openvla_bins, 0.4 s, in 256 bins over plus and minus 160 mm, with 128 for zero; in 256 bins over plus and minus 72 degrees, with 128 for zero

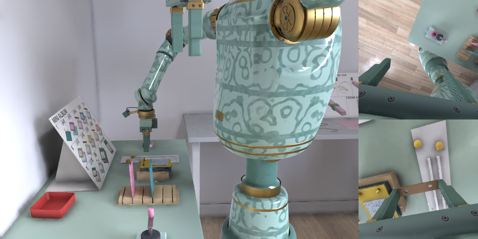R -134 108 1430, 0 97 25, -3 -25 97, 79. L 11 -131 625, 1 97 25, -24 -24 94, 110. Base. Camera 1321, -1 -97 -25

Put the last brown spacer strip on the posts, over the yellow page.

138 143 61 128 128 128 177 128 128 128 128 128 128 255 128 128 128
